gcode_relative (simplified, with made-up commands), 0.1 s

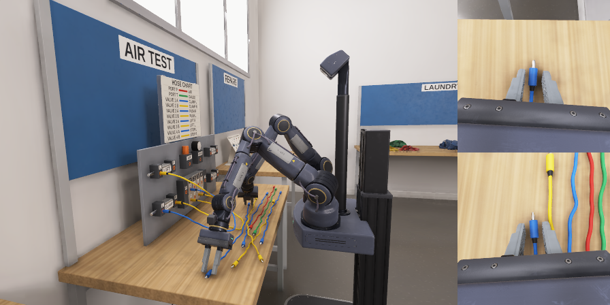R 438 -145 19, 9 -57 -82, -99 -15 0, 26. L 411 541 19, 6 58 -81, 100 -9 0, 26. Base. Camera 98 1299 511, 30 -95 -14, -96 -29 -3

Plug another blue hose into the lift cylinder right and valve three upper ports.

G4 P0
